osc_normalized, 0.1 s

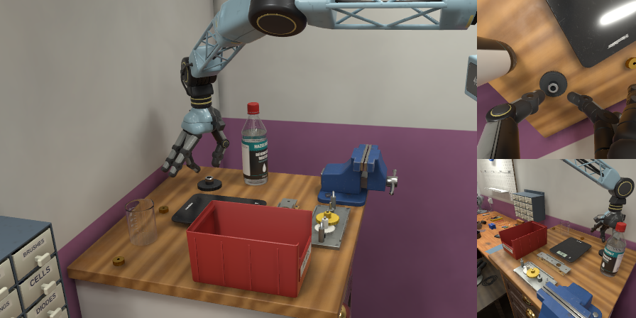R 756 -490 79, 0 0 -100, 81 59 0, 41, tips 0 -33 176, 30 125 157, 0 31 178, -30 118 163. Camera 587 925 643, 5 -93 -36, -100 -3 -5

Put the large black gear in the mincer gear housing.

[0.000, 0.000, 0.000, 0.000, 0.000, 0.000, 0.46, 0.000, 0.000, 0.000, 0.000, 0.000, 0.000, 0.000, 0.000, 0.000, 0.000, 0.000, 0.000]
